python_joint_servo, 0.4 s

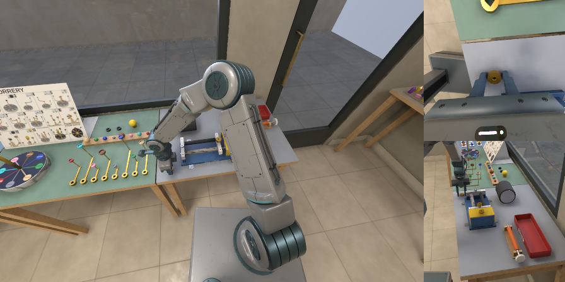R joints -21 44 38 112 -43 39 -15, 359 362 15, 0 0 -100, 98 20 0, 35. Torso joints 490. Base. Camera -1 152 695, 62 1 -79, 2 -100 0
arm.servo_j([-0.358, 0.769, 0.671, 1.960, -0.753, 0.682, -0.261])
arm.gripper.move(0.035)
torso.move(0.490)
base.move(0.000, 0.000, 0.000)

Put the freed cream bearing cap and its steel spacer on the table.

arm.servo_j([-0.355, 0.765, 0.676, 1.960, -0.749, 0.691, -0.268])
arm.gripper.move(0.042)
